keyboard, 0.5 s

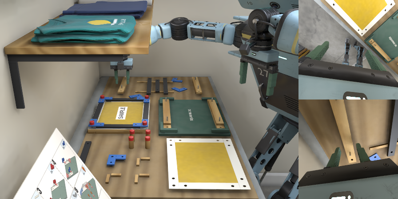R -146 595 1655, -1 100 0, 100 1 -7, 46. L 339 379 1007, 0 100 0, -45 0 89, 110. Base. Camera 655, 0 39 92, 100 1 0

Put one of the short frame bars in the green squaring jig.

R> a1 f30 s1
